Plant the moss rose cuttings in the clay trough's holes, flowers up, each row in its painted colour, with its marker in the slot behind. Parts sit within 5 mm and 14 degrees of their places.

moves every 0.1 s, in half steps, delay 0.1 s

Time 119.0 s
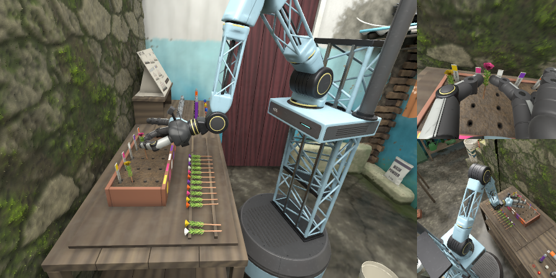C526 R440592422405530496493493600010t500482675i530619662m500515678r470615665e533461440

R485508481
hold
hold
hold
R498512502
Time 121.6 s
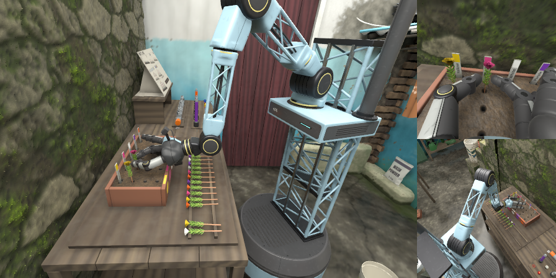C526 R437607419404529496494494600019t500478676i530621660m500520678r470616664e525474435

R516494503r500505496
R534484505500500498500i500502498r500507494e518476499
R552470512500498496500e532456505
R563468524497496484500
R565480544495492466500
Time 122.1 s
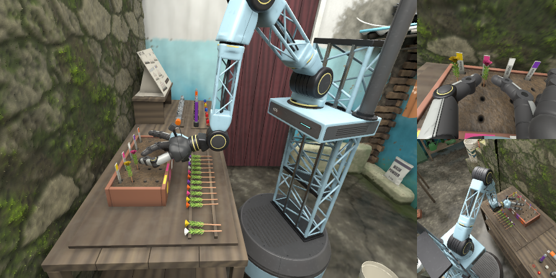C526 R448602421406533494492495600020t500477676i530624657m500521678r470624658e530465438

R560494560494490452500m500499500
R560506568496490444500t500502500i500497502m500496499r500499501
R562516572498490442500i500501500m500498500r500501499
R563522576502490440500i500499501m500497499r500499500
R561528582504492438500i500502499m500500501r500501499
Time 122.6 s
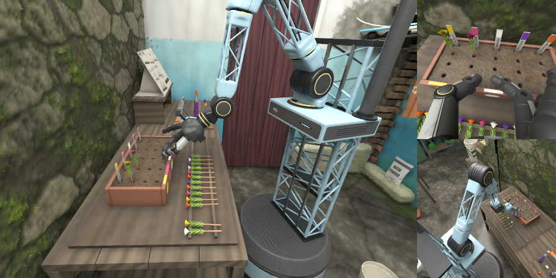C526 R463604436428568486484504599016t500479676i530624658m500518678r470624658e538448459

R559530582508496438500r500502498
R559534582510498438500m500501500r500503497
R555536578512500438500r500504496
R550538574512502438500r500504496
R540536563514506438500e465528485
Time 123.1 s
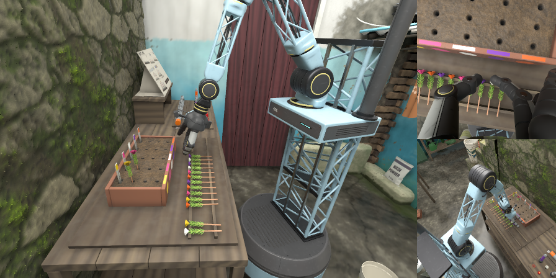C526 R481615459478597492485505599016t500479676i530625657m500518678r470621660e540442475

R532532555516506439500e453542472
R524528545516506445500
R517524531511506456500
R509516518509504472500
R504508508504500486500
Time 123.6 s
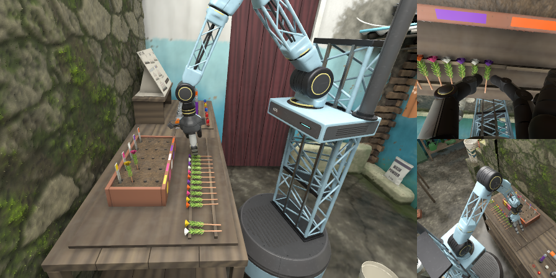C526 R488622469519598503492499600016t500479676i530625657m500519678r470621660e529452470

hold
hold
R504508506500484500500
R508516510500470500500
R508526510502476500500
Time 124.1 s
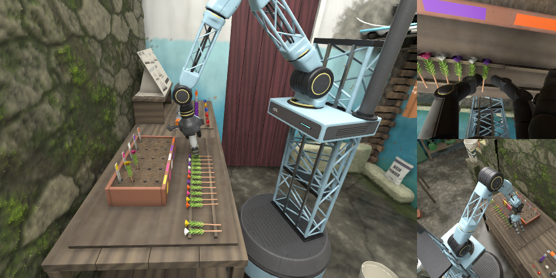C526 R488624470520598505481499598016t500479676i530625657m500519678r470621660e528453470

R504530504
R500526500
R500516502t500501500m500499500r500503497
R500508502t500504500m500496500
hold
